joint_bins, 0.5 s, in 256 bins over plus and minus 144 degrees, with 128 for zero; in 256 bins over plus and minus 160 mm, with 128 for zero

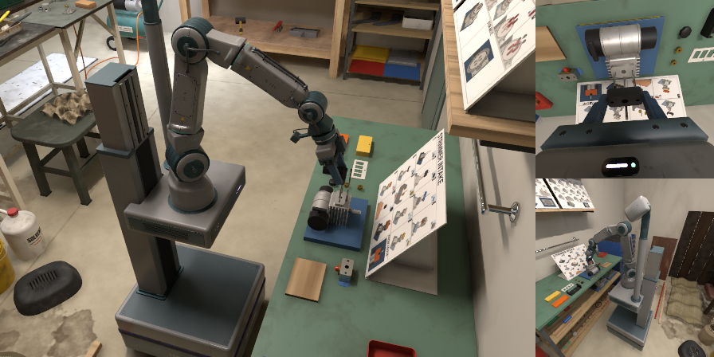R joints -45 4 -41 118 3 34 1, 530 40 197, 42 2 -91, -2 100 1, 61. Torso joints 383. Base. Camera 621 -967 987, -23 74 -63, 96 30 0

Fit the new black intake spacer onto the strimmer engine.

129 129 128 128 130 127 126 132 128 128 128 128
